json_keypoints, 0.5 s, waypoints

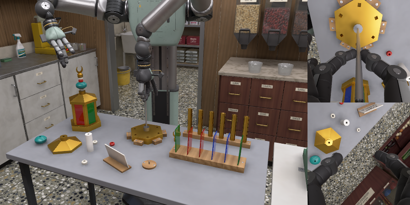R 521 -359 1245, 26 35 -90, 75 52 42, 51, tips 0 -36 145, 23 101 131, 0 33 146, -23 101 131. L 404 -36 1046, 1 1 -100, 95 -32 1, 2, tips 0 10 145, 23 -78 145, 0 -9 146, -23 -78 145. Base. Camera 1613 140 1489, -93 -10 -36, -10 99 -2
{"right": {"points": [490.2, -401.8, 1352.5, 494.6, -377.7, 1229.7, 547.8, -340.7, 1259.6], "thumb": [0.0, -35.7, 144.8], "index": [23.0, 100.9, 130.7], "middle": [0.0, 33.3, 146.0], "ring": [-23.0, 100.9, 130.7]}, "left": {"points": [402.5, -37.4, 1166.0, 414.6, -39.9, 1046.2, 394.0, -32.9, 1045.9], "thumb": [0.0, 10.2, 144.6], "index": [23.0, -78.0, 145.1], "middle": [0.0, -9.3, 146.0], "ring": [-23.0, -78.0, 145.1]}, "base": [0.0, 0.0, 0.000]}

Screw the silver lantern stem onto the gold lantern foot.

{"right": {"points": [490.1, -401.9, 1352.7, 494.3, -378.0, 1229.8, 548.0, -340.7, 1260.0], "thumb": [0.0, -36.0, 144.8], "index": [23.0, 103.1, 129.4], "middle": [0.0, 33.7, 146.1], "ring": [-23.0, 103.1, 129.4]}, "left": {"points": [401.2, -35.9, 1165.1, 404.1, -46.9, 1045.2, 401.7, -27.0, 1045.0], "thumb": [0.0, -6.4, 136.6], "index": [23.0, -77.9, 145.2], "middle": [0.0, 15.8, 132.0], "ring": [-23.0, -77.9, 145.2]}, "base": [-0.1, -0.1, 0.000]}
